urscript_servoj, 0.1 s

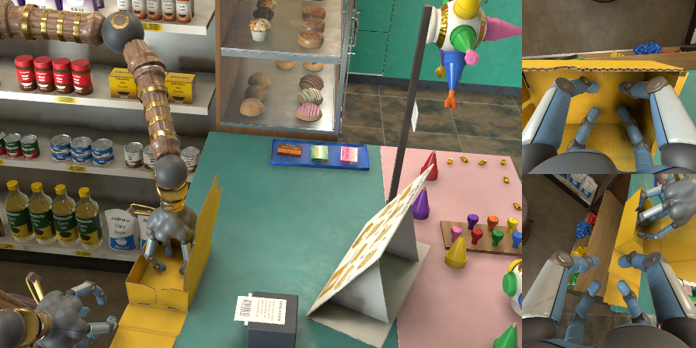R joints 96 71 -120 113 110 -35 16, 547 -313 56, 39 70 -59, 91 -41 11, 54, tips 0 -37 179, 36 0 179, 0 37 179, -36 0 179. L joints 4 91 -124 77 99 -58 16, 692 -72 21, -1 2 -100, -60 80 2, 57, tips 0 38 179, 38 0 179, 0 -39 178, -38 0 179. Torso joints 340. Base. Camera 917 -1304 1140, -1 83 -56, 100 3 3
servoj([1.6688, 1.2373, -2.0943, 1.9793, 1.9144, -0.6049, 0.2802]) # right
rq_move(185) # right
set_thumb([0.000, -0.037, 0.179]) # right
set_index([0.036, 0.000, 0.179]) # right
set_middle([0.000, 0.037, 0.179]) # right
set_ring([-0.036, 0.000, 0.179]) # right
servoj([0.0784, 1.5874, -2.1597, 1.3452, 1.7354, -1.0168, 0.2854]) # left
rq_move(181) # left
set_thumb([0.000, 0.038, 0.179]) # left
set_index([0.038, 0.000, 0.179]) # left
set_middle([0.000, -0.039, 0.178]) # left
set_ring([-0.038, 0.000, 0.179]) # left
set_torso([0.340])
set_base([0.000, 0.000, 0.0000])

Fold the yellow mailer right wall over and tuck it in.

servoj([1.8368, 1.1286, -2.1780, 1.9739, 2.0069, -0.5312, 0.3602]) # right
set_middle([0.000, 0.036, 0.179]) # right
servoj([0.0724, 1.5827, -2.1628, 1.3333, 1.7395, -1.0265, 0.2804]) # left
rq_move(175) # left
set_index([0.037, 0.000, 0.179]) # left
set_middle([-0.001, -0.043, 0.182]) # left
set_torso([0.339])
set_base([0.000, 0.000, -0.0002])
